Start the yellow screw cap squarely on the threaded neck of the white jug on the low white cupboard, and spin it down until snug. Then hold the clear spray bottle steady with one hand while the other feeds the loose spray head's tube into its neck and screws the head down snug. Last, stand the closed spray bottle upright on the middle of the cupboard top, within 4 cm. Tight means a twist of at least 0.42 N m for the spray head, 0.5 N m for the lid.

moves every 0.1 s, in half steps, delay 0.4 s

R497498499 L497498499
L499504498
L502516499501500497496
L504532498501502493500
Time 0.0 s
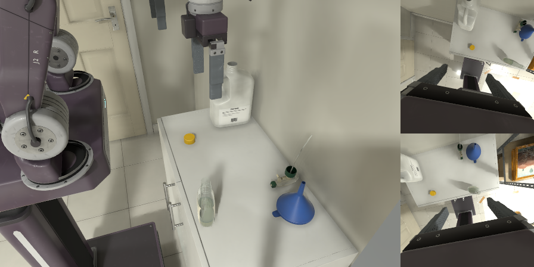C540 R502574383500600500529500404110e443508360 L468564462500600500529500404110e407505445

L505548498502502490493
L508566499503502488500
L510580498504502485496
L509584496505502482500
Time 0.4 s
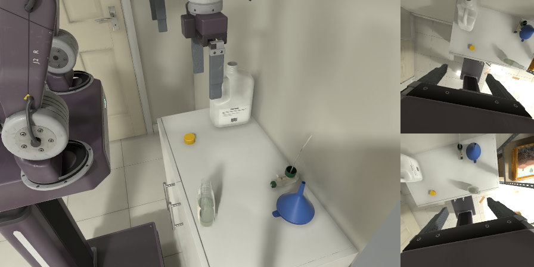C540 R502574383500600500529500404110e443508360 L468567462501600500529500404108e407505445

R500500500 L509586496505502482496
L509586496503504483500
L509586496504504485497
L509586496502502486500
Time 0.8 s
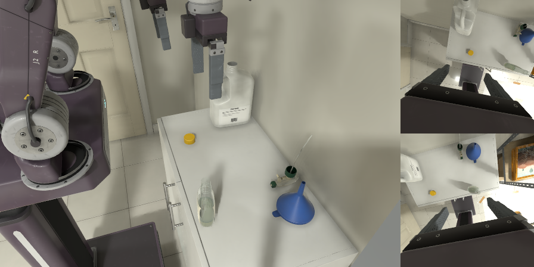C540 R502574383500600500529500404110e443508360 L470580462509600502528500404099e403505444

L509586496502502486496
L509586496503504488500
L507586497504504489497
L507586497502502490500
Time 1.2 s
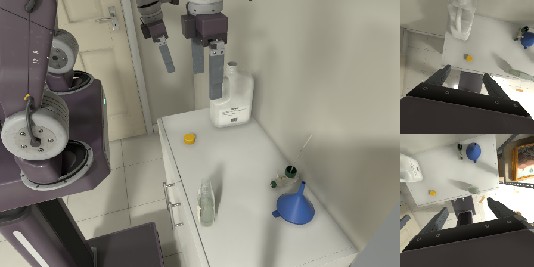C540 R502574383500600500529500404110e443508361 L472601461521598505525500403092e403505444

L508586494501502488496
L509586496504502489500
L507586497504504489496
L508586494502504490500
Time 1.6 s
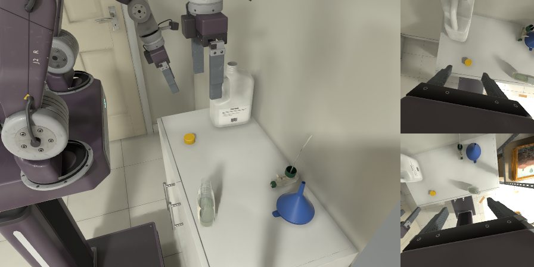C540 R502574383500600500529500404110e443508360 L474617460528596506523500403085e412507446

L508586494501502488497
L508586494503502488500
L508586494503504488497
L507580497502504486500
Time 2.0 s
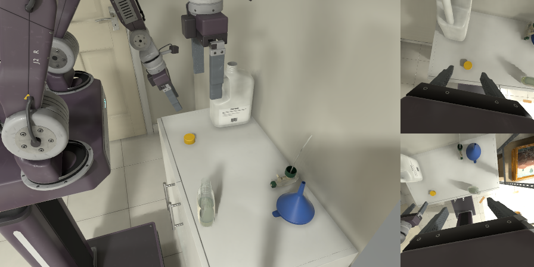C540 R502574383500600500529500404110e443508360 L476636459534594507521500402077e428513449

L505570498502502486500
L501554497501500488500
L498536496501500493500
L499520498502502495500
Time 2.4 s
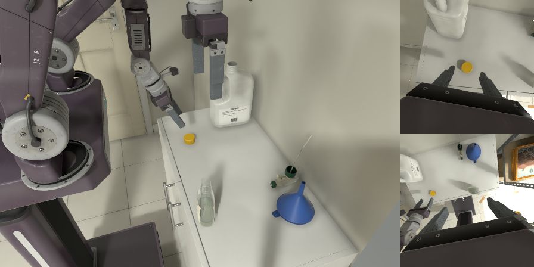C540 R503574383500600500529500404110e443508360 L479657458542590508519500402071e447529452

hold
L497500499500500500500
hold
hold
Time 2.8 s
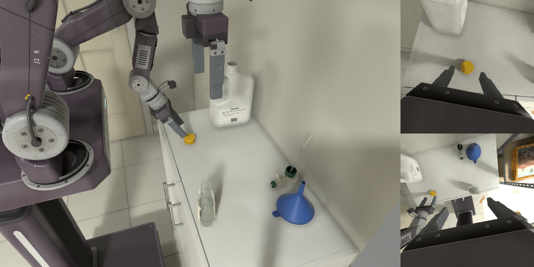C540 R503574383500600500529500404110e443508360 L479667458549587509518500402071e457544454

hold
hold
hold
hold
L503504501500500500497
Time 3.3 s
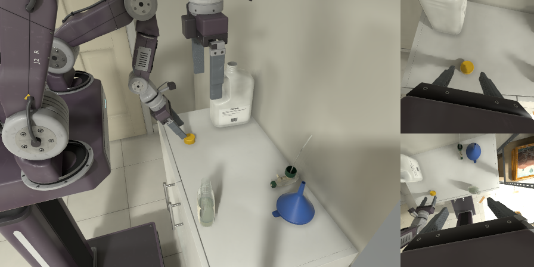C540 R503574383500600500529500404110e443508360 L479667458549587509518500402071e458546454

L507512501
L514526502500500500497
L520534504500500500495
L521538503
L520538504
L514530502
L510518502
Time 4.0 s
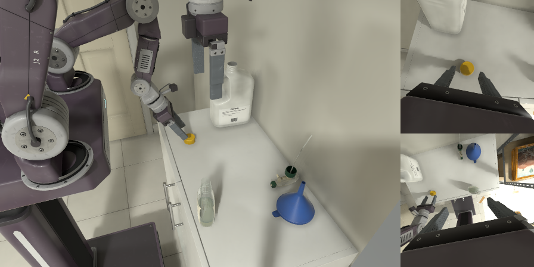C540 R503574383500600500529500404110e443508360 L481670458549587509518500402066e459549454

L504506500501500497500
hold
hold
L497498499500500500460
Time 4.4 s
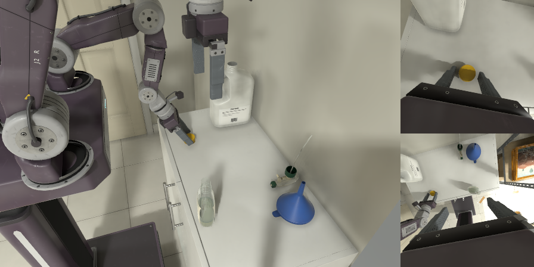C540 R503574383500600500529500404110e443508360 L486679459549587509518500402063e462556455

L498498501500500500460
L498498501500500500460
L498498501500500500460
L497498499500500500490
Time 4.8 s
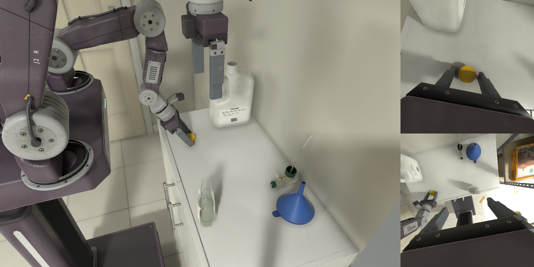C540 R502574383500600500529500404110e443508360 L486680459550586509518500402063e462558454

L497500499500500500490
L499500498500500500490
hold
hold
hold
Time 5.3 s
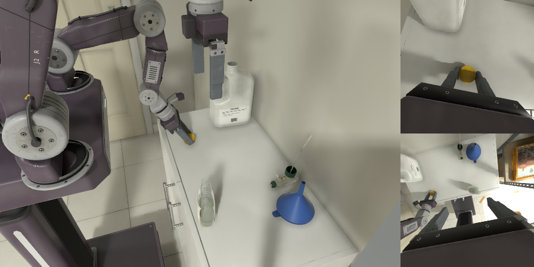C540 R503574383500600500529500404110e443508360 L486679459549586509518500402046e462558455

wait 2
R498506514506496499500 L497486499
R497516532514492498493 L496470500
R495532557524488496500 L499444503497496499500
R495544581532486494490 L505422506495492498500
R495554601541484493500 L514404511492488497500
R499560615543486489493 L523392516489486494500
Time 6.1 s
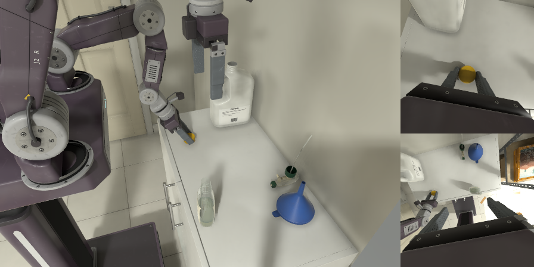C540 R503575385500600503531503405110e443508360 L486678459549587509518500402046e462557454

R501560618543490487500 L530384524488482492500
R501560618537494485493 L537384529488480492500
R501562614531498481500 L544386533490478493500
R502562611523500479493 L546386538494478496500
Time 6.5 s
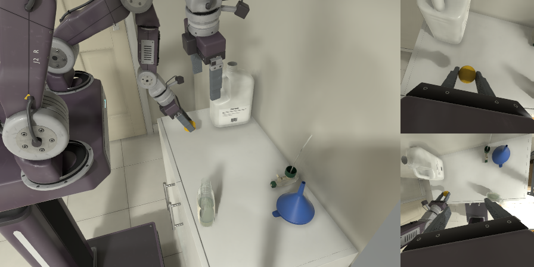C540 R502584400502597523540520411096e442508361 L487664460550586509523496403046e455541455

R502564607515500476500 L547390540497476497500
R503566604507500473492 L548398542497476499500
R506568600500502471500 L549408539496476502500
R506568600497504469493 L549418541495474504500
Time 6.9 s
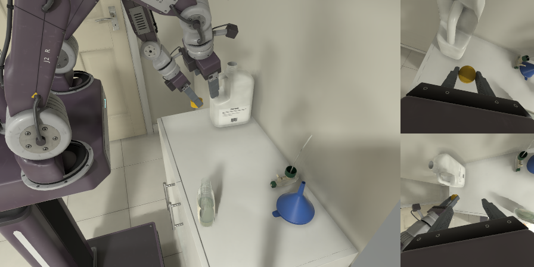C540 R503599428511587549548538421075e446510366 L496637467553584509538486408046e439522454

R506566605495504465500 L550432543496472506500
R505562608495504460493 L548444542500470509500
R507556613499506459500 L546456543503468512500
R506552616503506457495 L546466543505466511500
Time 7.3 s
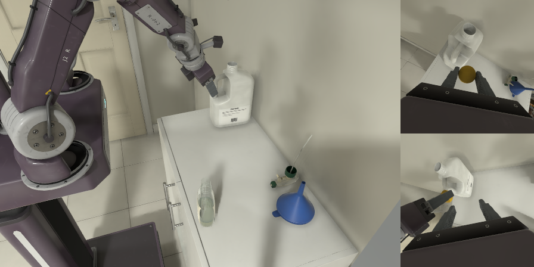C540 R504612447525582551554533422067e450516379 L505618474551585515551484416046e429514452

R502546600503508459500 L546480543508464512500
R499540580503508463500 L542492540509462511500
R495530553504506474500 L539502537511460506500
R494520529503504483500 L535508533512462503500
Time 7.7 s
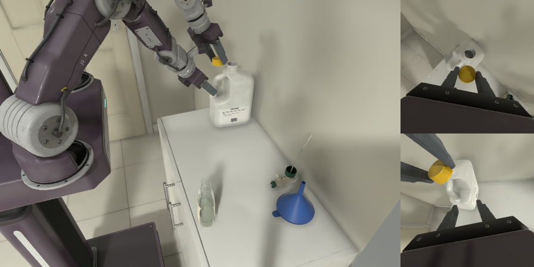C540 R507628472550573547557513419048e450530399 L517605485539589525572488431046e433517452

R497508512502502490500 L526512523512470501500
R497502503500502496497 L517514514511478500500
R497498499502500499497 L509512509508486499500
L503508503504494498500
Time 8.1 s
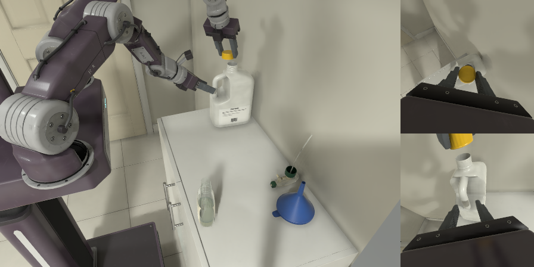C540 R507636487567560544554501416048e445549414 L526605494523589539589497454046e447530453

hold
hold
L499498498500500500500
hold
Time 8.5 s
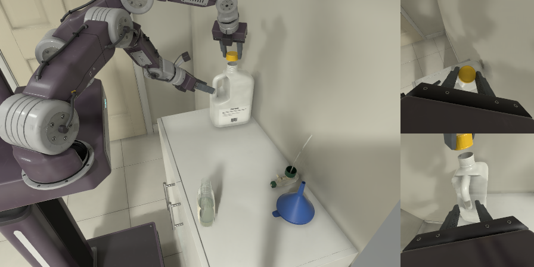C540 R506637488569557544554500416045e444552416 L529608497516587547595500468046e456542453

hold
hold
hold
hold
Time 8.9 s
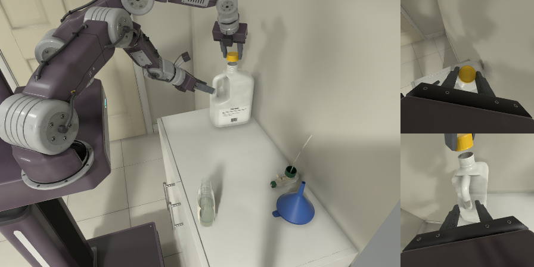C540 R506637488569557544554500416045e444552416 L530608497516587547595500468046e456542453

hold
R498496496 L498498495
R498494496 L498496495
L498496495
hold
L497498497
hold
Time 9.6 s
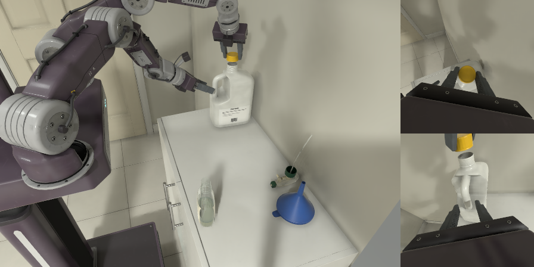C540 R506637488569557544554500416045e444552416 L530608497516587547595500468046e456542453

hold
R502500499 L498502496
R507502501 L498506496
R510502502 L498508496
R508502503 L498508496
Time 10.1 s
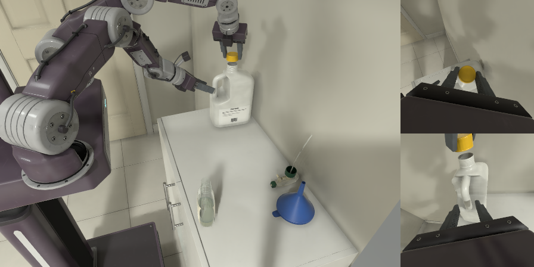C540 R506637488569557544554500416045e444552416 L530608497516587547595500468046e456542453

R508500503 L498508496
R508502503 L498508496
R508502503 L498506496
R508502503 L499506498
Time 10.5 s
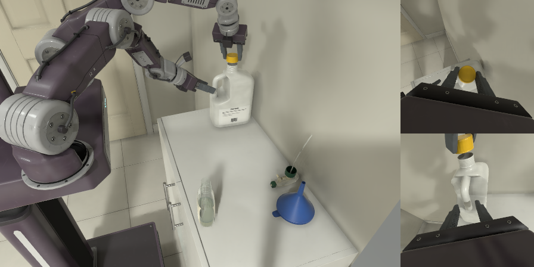C540 R508637488569557544554500416045e445553416 L530609497516587547595500468046e456542453

R508500503 L499508498
R508500503 L499508498
R508502503 L498508496
R508502503499498498500 L497508497
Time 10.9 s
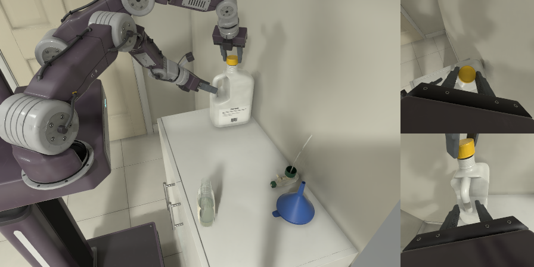C540 R510638489569557544554500416045e446555416 L530611497516587547595500468046e457543453

R508502503 L497508497
R508500503 L498506496
R508502503 L498506496
R508502503 L498508496
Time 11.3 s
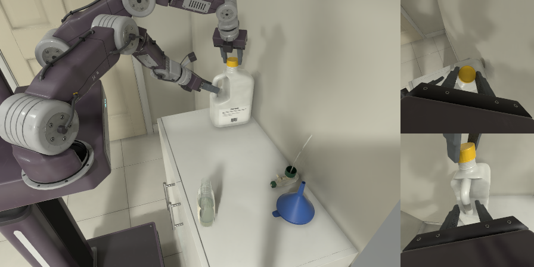C540 R512639491569557544554500416045e447557417 L530614497516587547595500468046e457544453

R508500503 L497508497
hold
hold
hold
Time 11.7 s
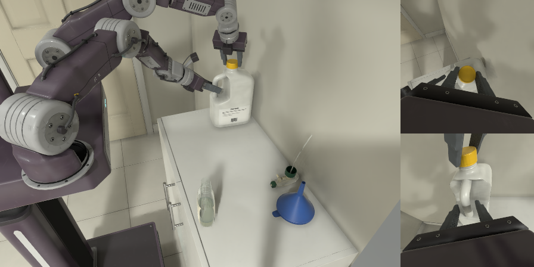C540 R514640492569557544555499416045e448559417 L530616497516587547595500468046e457544453

R499500498500500500460
R499500498500500500460
R499498498500500500460
hold
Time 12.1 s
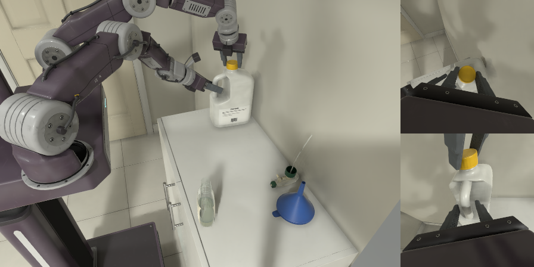C540 R515640493569557545555499416045e448561417 L530616496516586548595500468046e457544453

hold
hold
L497504499500510500500
L499504498500522500500
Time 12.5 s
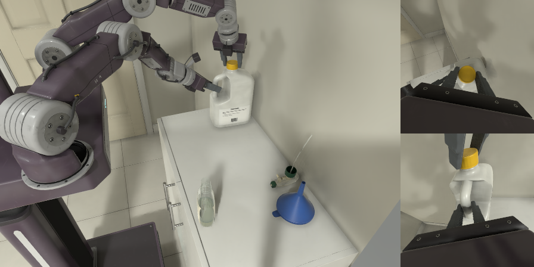C540 R515640493569557545555499416024e448561417 L530616496516586547595500468046e457544453

L501504497498542501500
L500506496498562501500
L499506494498574501500
L499506494499576503500
L498506495499570503500
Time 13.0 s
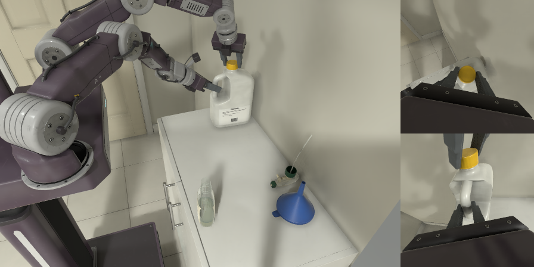C540 R515640493569557545555499416024e448561417 L530616496520586546592500461046e456541453

L496506495499566503500
L496506495499564503500
L497506497499564503500
L497508497500568504500
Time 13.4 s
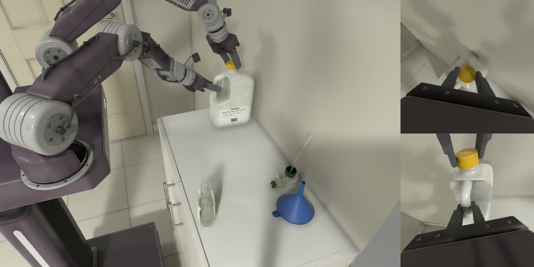C540 R515640493569557544554499416024e448561417 L531616496540587531562500421046e448532458

L498506495501574502500
L498506495501576502500
L498504495500572500500
R499498498502500499500 L498504495502554499500
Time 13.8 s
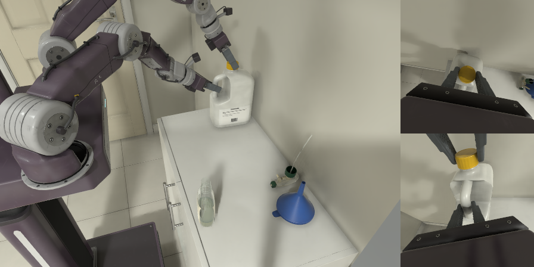C540 R515640493569557544555499416024e448561417 L531616495549587509519500402046e444531465

L496504495502534499513
L496504495502518499500
hold
hold
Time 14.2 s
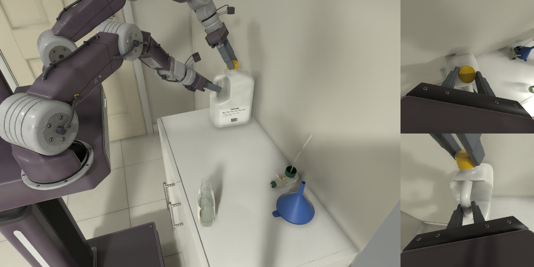C540 R515640493568558544555499416024e449561417 L531617495547587483467499406046e447540474

L498496496500496500500
L501496497500484500500
L502496499500466500500
L500496500500442500500
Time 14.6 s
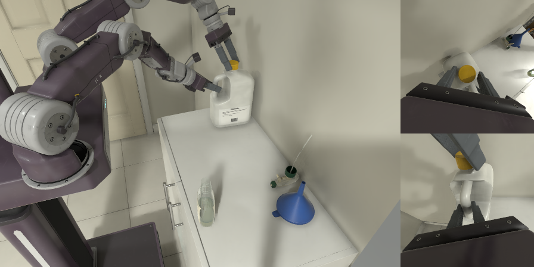C540 R515640493568558545555500416024e449560417 L530617495544587476452500412059e448544477

L496498502501422502500
L495498502501416502500
L498496501502420499500
L499496498502428499500
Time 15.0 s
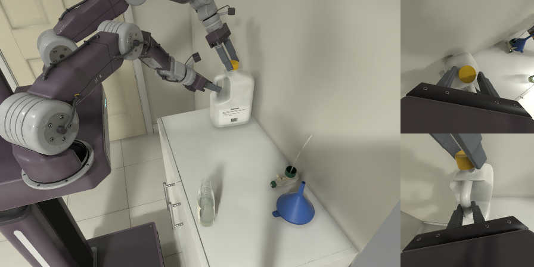C540 R515640493568558545555500416024e449560417 L531617495546587481463500407059e447540475

L499496498500432500500
L498498501501430502500
L496498502501424502500
L497498503502418499500
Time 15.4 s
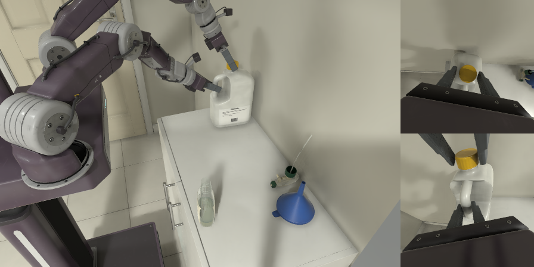C540 R515640493568558545555500416024e449561417 L530617496549587509520500402059e445531465

L497496503502416499500
L496496502503430501500
L493498499503450501460
L495498498502474499460
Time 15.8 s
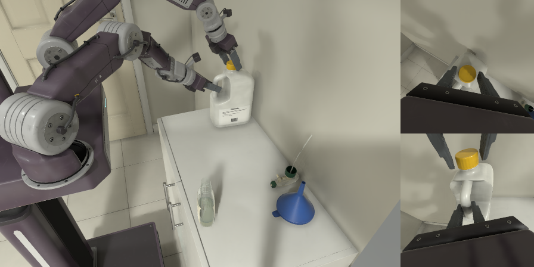C540 R515640493568558545555500416024e449561417 L530617496537587531565499424059e448532458

L497498497502492499460
L497498497500498500490
L497498497500502500490
L499498498500510500490
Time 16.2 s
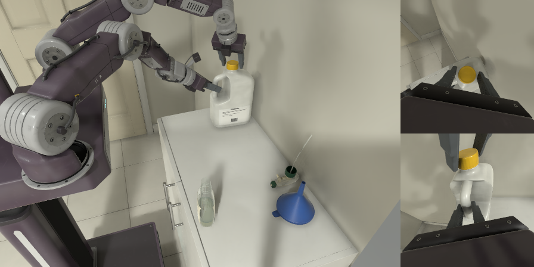C540 R515640493568558545555500416024e448561417 L530617497518587546594500465055e457543453

L499500498500522500500
L501500497500544500500
L500502496498562501500
L499502494498572501500
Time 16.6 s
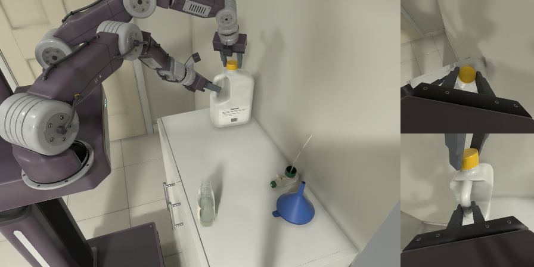C540 R515640493569557545555500416024e448561417 L530617497516587547595500468047e457544453

L497504493498576501500
L498502495498570501500
L496502495499564503500
L496504495501562502500
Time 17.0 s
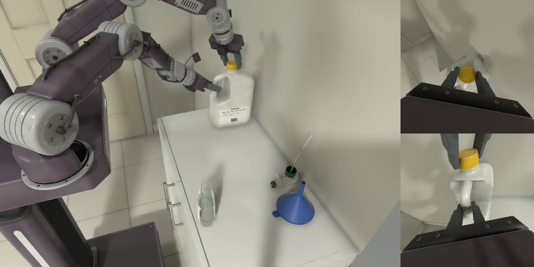C540 R515640493569557545555500416024e449561417 L530617496529587540581500441047e452536455

L496504495501564502500
L496504495499570503500
L498504495499576503500
L498504495501576502500
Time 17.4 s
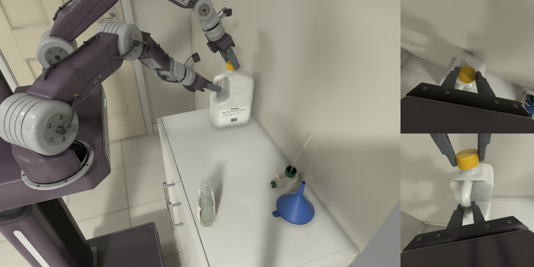C540 R515640493569557545555499416024e448561417 L531617496544587523547500412047e446530461

L499502492500570500500
L497502493500554500500
L496502495502534499500
L496502495502516499500
